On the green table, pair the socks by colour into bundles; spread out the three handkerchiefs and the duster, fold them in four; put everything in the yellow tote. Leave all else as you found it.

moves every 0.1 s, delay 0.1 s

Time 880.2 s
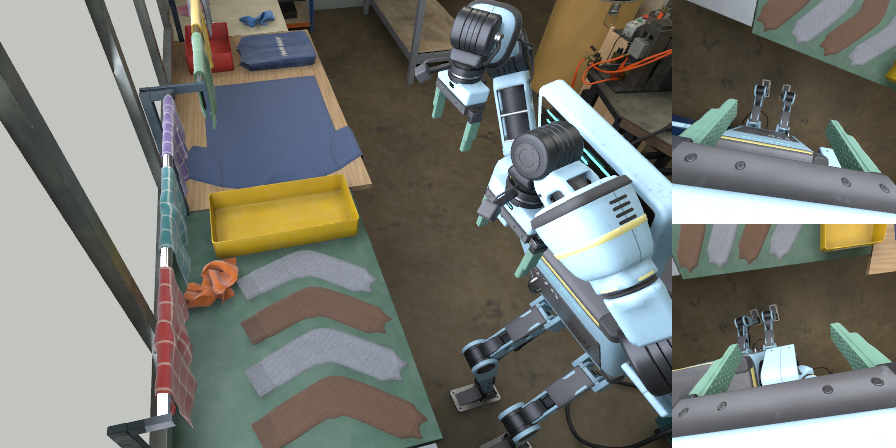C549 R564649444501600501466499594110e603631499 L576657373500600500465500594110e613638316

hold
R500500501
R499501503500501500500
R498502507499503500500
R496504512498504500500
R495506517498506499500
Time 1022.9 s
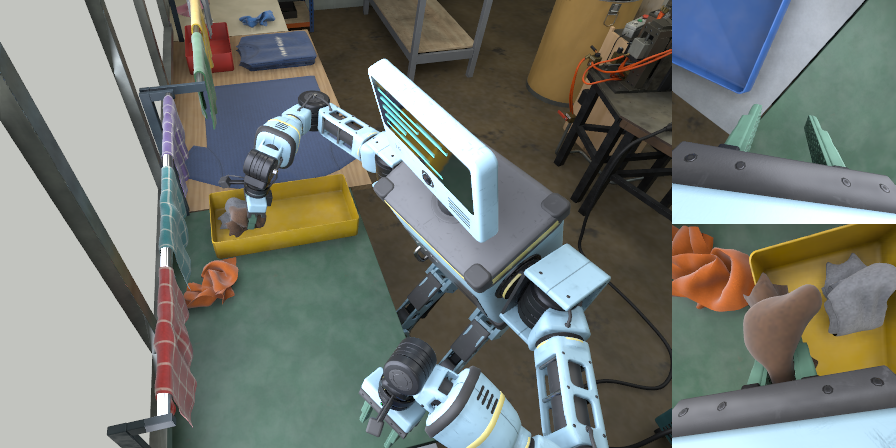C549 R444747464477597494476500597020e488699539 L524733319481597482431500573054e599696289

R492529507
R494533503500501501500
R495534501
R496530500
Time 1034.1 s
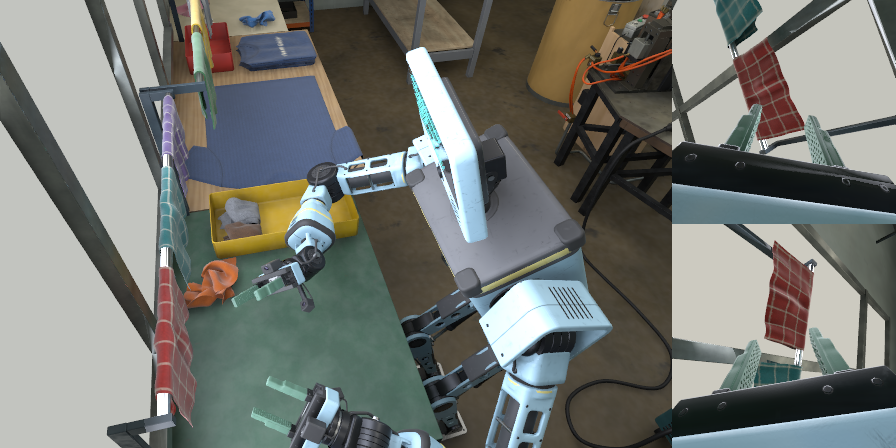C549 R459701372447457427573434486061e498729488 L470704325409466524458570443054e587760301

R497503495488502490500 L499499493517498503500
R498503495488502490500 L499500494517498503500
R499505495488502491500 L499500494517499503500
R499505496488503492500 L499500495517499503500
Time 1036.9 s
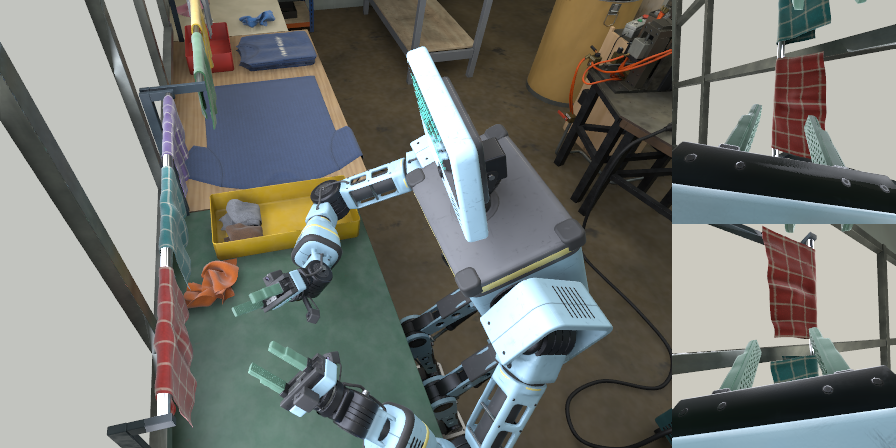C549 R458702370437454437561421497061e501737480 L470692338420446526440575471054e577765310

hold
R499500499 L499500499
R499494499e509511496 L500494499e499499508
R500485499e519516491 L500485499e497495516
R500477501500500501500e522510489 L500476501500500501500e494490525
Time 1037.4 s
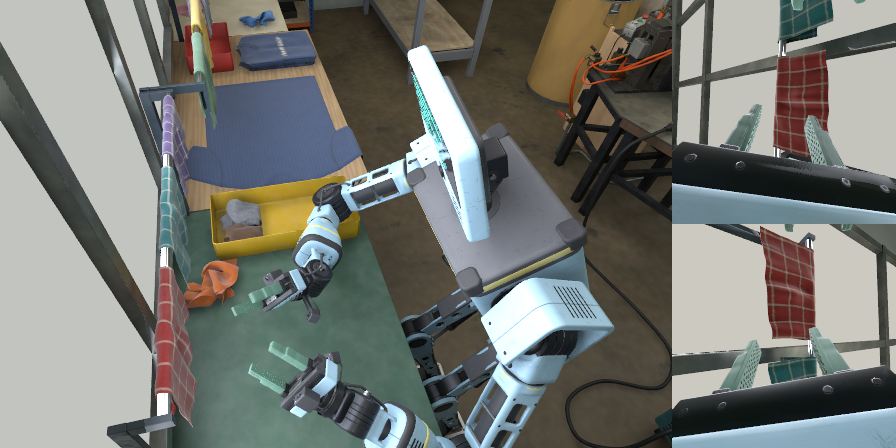C549 R458700369437454437561421497061e502739479 L471690338420446526440575471054e577765312

R500474501e521502488 L499472501e492487528
R500474500e519497488 L500471501500500501500e493483523
R501477500e517492490 L501476500e498480513
R500481500e517490491 L501480499e502478506
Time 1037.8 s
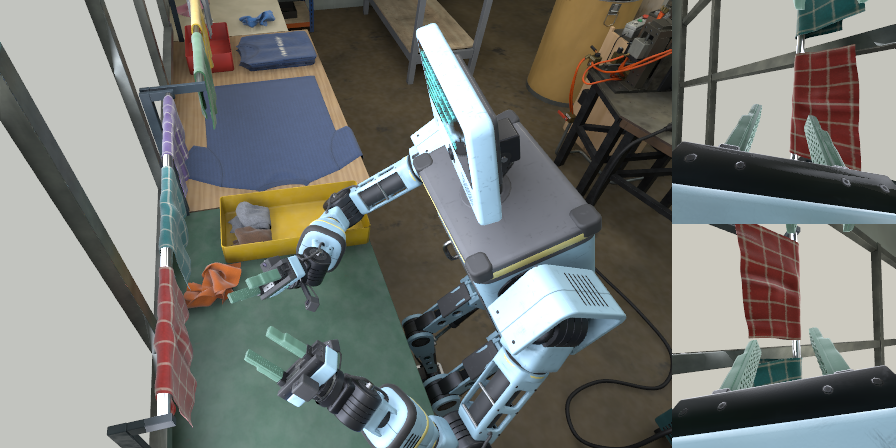C549 R458687370438453437562421497061e510740474 L470678338421445526439574471054e573759322

R499483500e519491490 L500483499500500499500e504477503
R499489500500500499500e523494488 L498489500e508478502
R499500500e523501488 L498499500500500499500e508486502
R499505500500500499500e514505492 L498504499
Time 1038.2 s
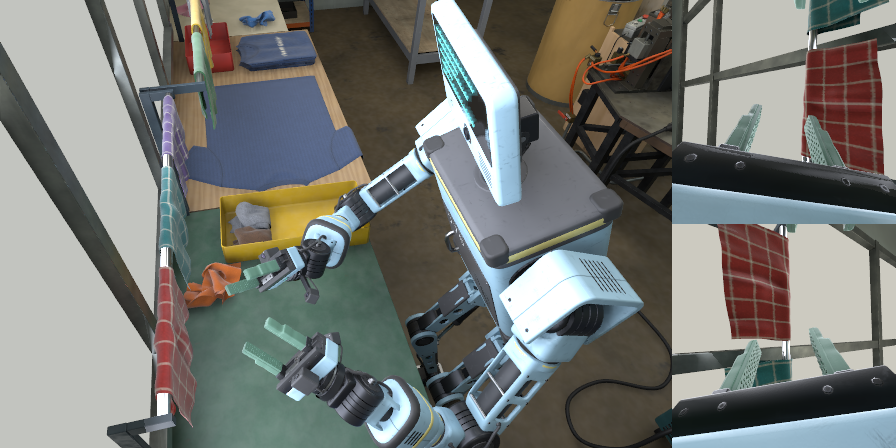C549 R457681370437453437561421497061e519736470 L470671338421445526439574471054e575749324

hold
hold
L501498500500500500500
hold
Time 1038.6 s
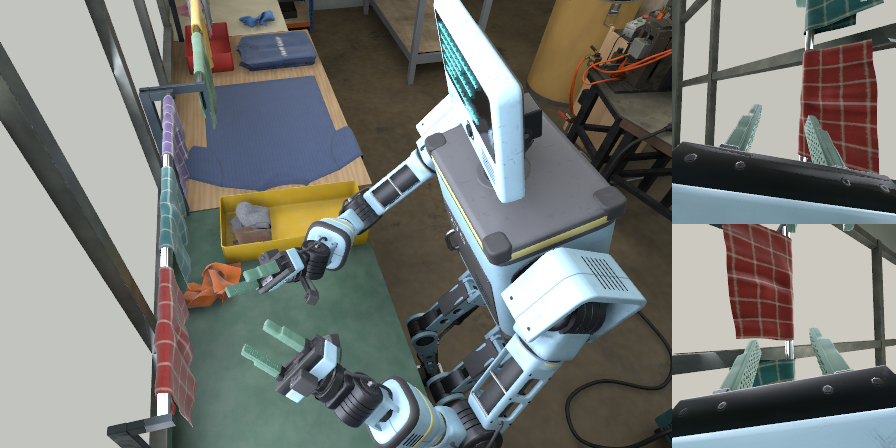C549 R457683370437454437561421497061e522737468 L470673338420446526440575471054e576748324

Re493494506
R500499499e484485513
R500499500e479479516
Re479476516
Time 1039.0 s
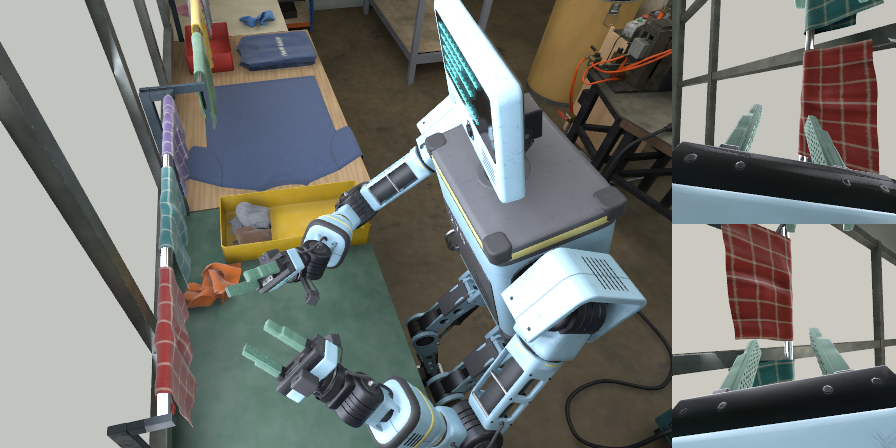C549 R457682369437454437561421497061e519734471 L470673338420446526440575471054e576748324

R500499500e479474515
Re480472513
Re481471511
R500499500e482470509
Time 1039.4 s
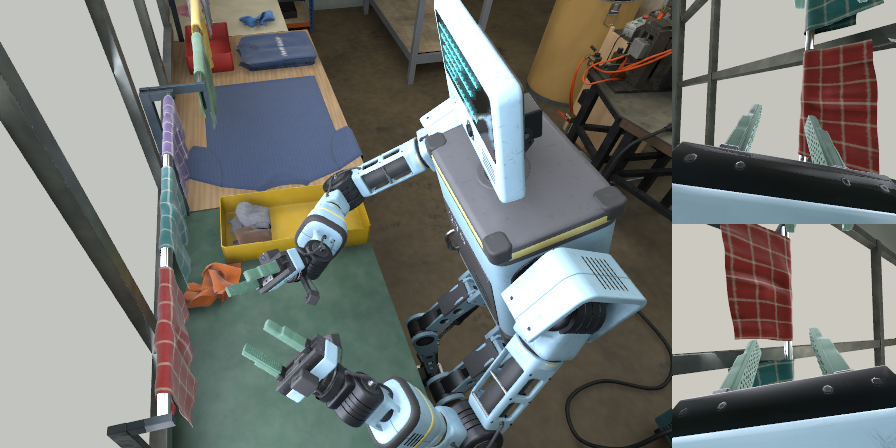C549 R457682369437454437561421497061e510724477 L470673338420446526440575471054e576748324

R500499500500500500500e483469507
Re485467505
Re487466503
R500499500e488466501
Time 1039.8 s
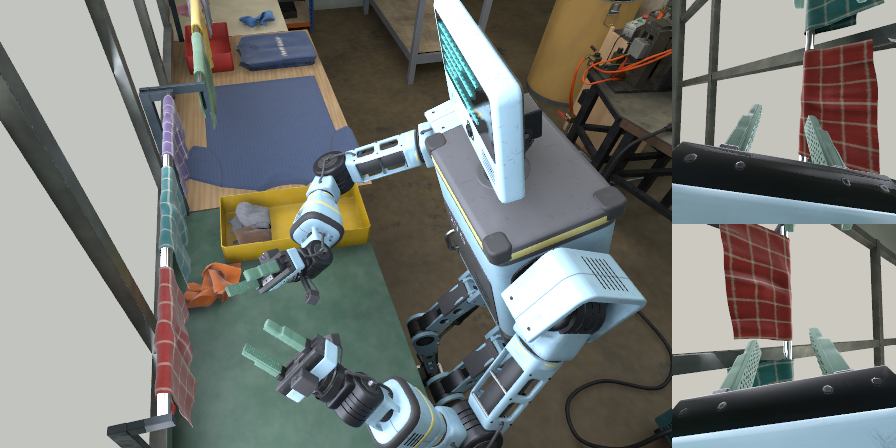C549 R457682370437454437561421498061e503710480 L470673338420446526440575471054e576748324

Re490470500
hold
hold
hold
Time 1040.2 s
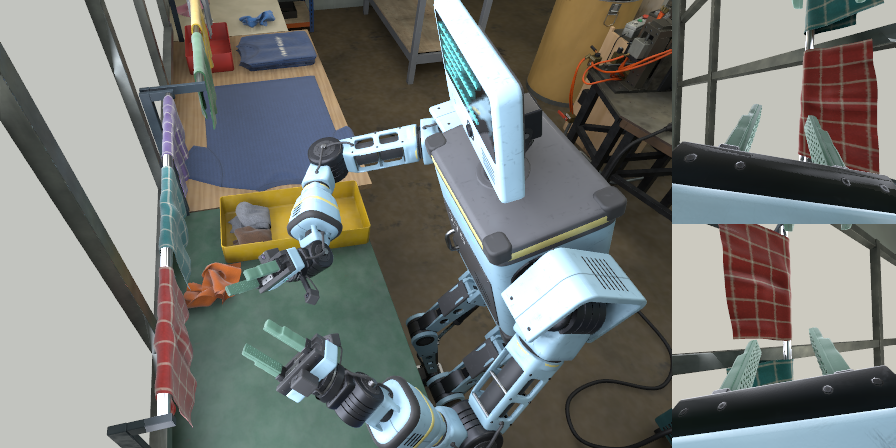C549 R457682370437454437561421497061e499699480 L470673338420446526440575471054e576748324

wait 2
L499499502
L499497505501501500500e498498497
L498495509501502501500e497495493
L498493512501503502500e495493490
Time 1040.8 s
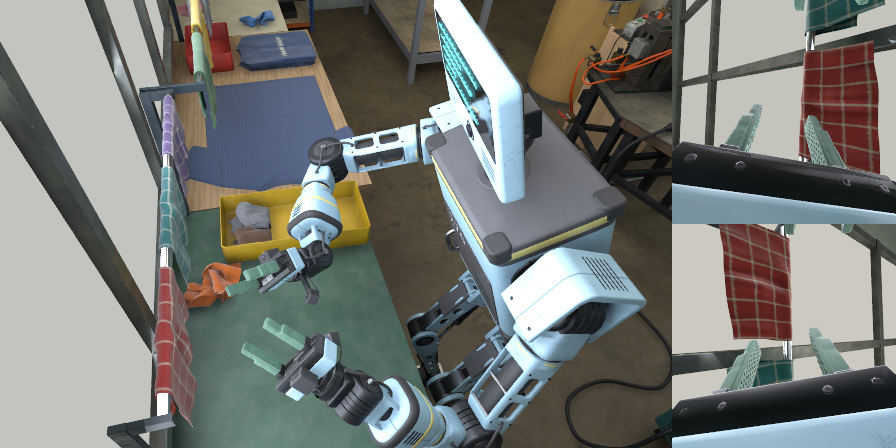C549 R457682370437454437561420497061e499699480 L470672339420446526440575472054e576748324

L497492516502504502500e494491489
L496493518502504501500e494489486
L496492520503504501500e493486483
L497496520503504500500e493485481
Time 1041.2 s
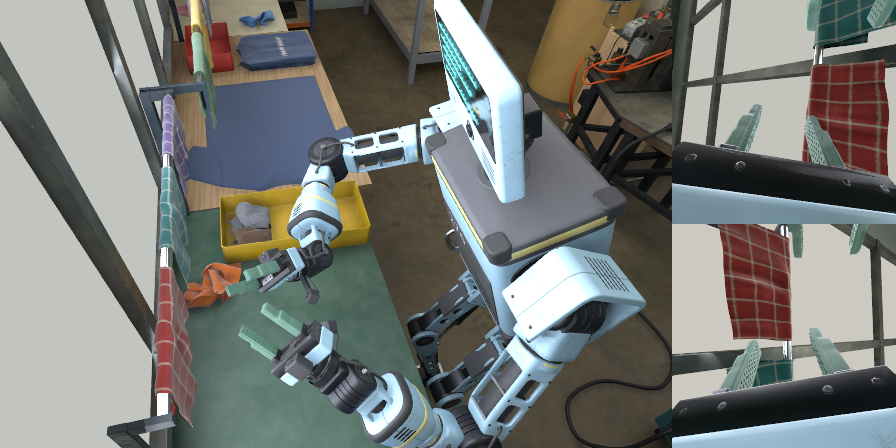C549 R457682369437454437561421497061e499699480 L468669345423443529437574477054e573744319

L497498520503505500500e493483480
L496501518503505500500e493481478
L495506515504503498500e494479477
L496510511504502497500e496477477
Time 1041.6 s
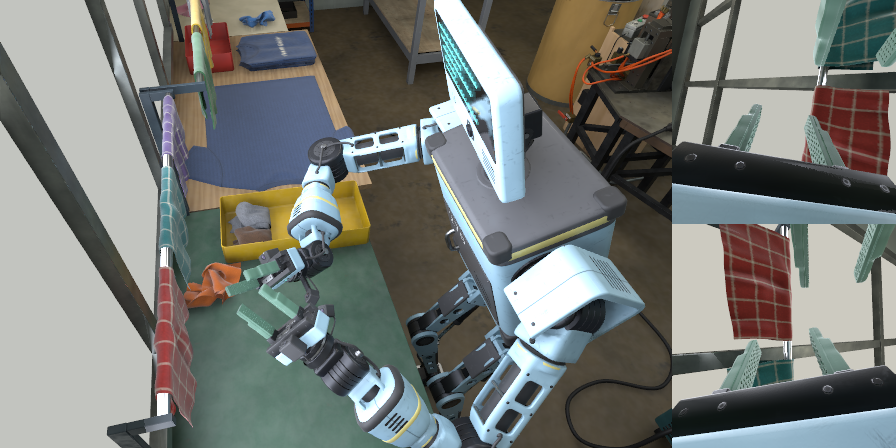C549 R457682369437454437561420497061e499699480 L467668354425441531435574485054e571736310

L496515505503502497500e498476477
L496518499503501497500e500476477
L496521493504499496500e501475478
L496523486504497496500e503475479
